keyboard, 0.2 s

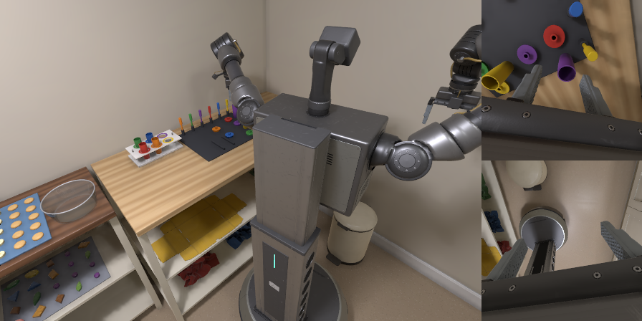R 687 482 811, 0 100 0, 78 0 -63, 110. L -98 603 1475, 0 100 -1, -3 1 100, 57. Base. Camera 754, -4 59 81, 100 7 0

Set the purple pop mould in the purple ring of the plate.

L> d10 f20 w9
